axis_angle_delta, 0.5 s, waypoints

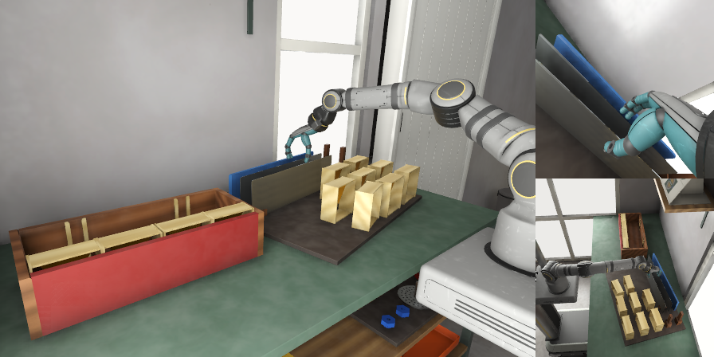R 703 -1 159, 3 1 -100, 98 20 3, 52, tips 13 7 104, 20 71 106, 5 71 106. Base. Camera -93 755 428, 75 -60 -30, -62 -79 2

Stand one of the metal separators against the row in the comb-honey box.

position: 0.1 0.0 -1.6; gripper: 2.5; thumb: 0.0 1.3 0.0; index: 0.0 -1.2 0.0; middle: 0.0 -1.2 0.0
